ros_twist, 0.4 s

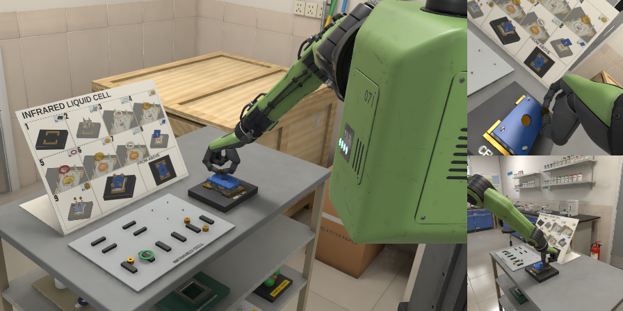R 199 -720 46, 0 0 -100, 84 -55 0, 2, tips 13 34 107, 22 58 108, 7 44 75, -10 40 66. Base. Camera 320 457 658, -12 -90 -42, -99 10 7

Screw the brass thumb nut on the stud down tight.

twist: {linear: {x: 0.000, y: 0.000, z: 0.000}, angular: {x: 0.00, y: 0.00, z: 0.00}}
gripper: {position: 0.003}
thumb: {thumb_x: 0.003, thumb_y: -0.017, thumb_z: 0.006}
index: {index_x: -0.007, index_y: 0.019, index_z: 0.007}
middle: {middle_x: 0.000, middle_y: 0.000, middle_z: 0.000}
ring: {ring_x: 0.000, ring_y: 0.000, ring_z: 0.000}
cmd_vel: {linear: {x: 0.000, y: 0.000}, angular: {z: 0.000}}
